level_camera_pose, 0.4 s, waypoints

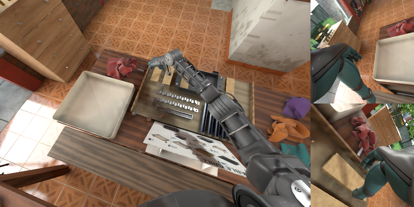R 14 653 533, 11 94 32, -95 1 30, 67, tips 15 6 124, 23 88 125, 7 88 126, -10 40 66. L -528 335 73, 0 100 0, 26 0 -97, 96, tips 15 12 123, 21 -106 124, 4 -106 125, -13 -107 122. Base. Head -15 68. Camera 1562, 0 93 37, 100 0 0
R504663383511594532405501530067t500500500i500500500m500500500r500500500 L368584268500600500526500403096t500500500i500500500m500500500r500500500 B500500500 E500500

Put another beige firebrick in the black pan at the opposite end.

R504673384510594533405500530067r500500499
